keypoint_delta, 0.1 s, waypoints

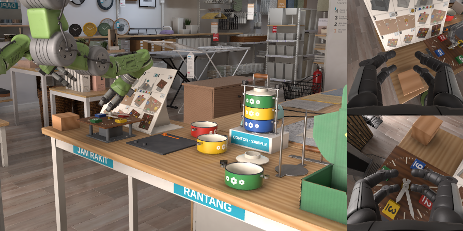R -278 341 1677, -61 78 13, 20 0 98, 23, tips 18 -20 130, 18 20 131, -18 19 131, -18 -20 131. L -461 256 1851, 72 64 26, 34 0 -94, 40, tips 18 28 146, 18 -28 146, -18 -28 146, -18 28 146. Base. Camera 462, 0 22 98, 100 0 0

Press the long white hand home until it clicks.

R501499500500501494501501503t500498500i500502500m500503500r500498500 L500500499501499497498499505t500500500i500500500m500500500r500500500 B500500500
